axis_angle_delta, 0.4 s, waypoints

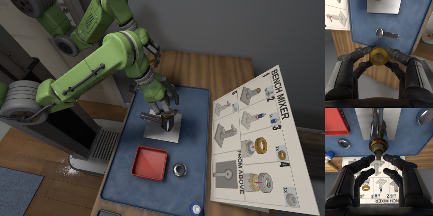R 569 -22 1002, 47 -1 -88, 0 100 -1, 17, tips 18 -15 147, 18 18 147, -18 18 147, -18 -18 147. L 457 168 1014, 40 -4 -92, -91 -9 -39, 27, tips 19 21 146, 18 -22 146, -18 -21 146, -18 21 146. Base. Camera 607 -306 1463, -13 51 -85, 98 18 -4

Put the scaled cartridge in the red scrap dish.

right position: -0.1 0.1 -0.5; rotation: 0.44 -0.89 0.07 0.3; gripper: 0.2; thumb: 0.0 0.7 0.0; index: 0.0 -0.8 0.0; middle: 0.0 -0.8 0.0; ring: 0.0 0.8 0.0
left position: -0.1 0.0 0.0; gripper: 1.2; thumb: -0.1 -1.6 -0.6; index: 0.0 2.3 -0.9; middle: 0.1 2.2 -0.8; ring: 0.1 -2.2 -0.9
base: 0.0 0.0 0.0
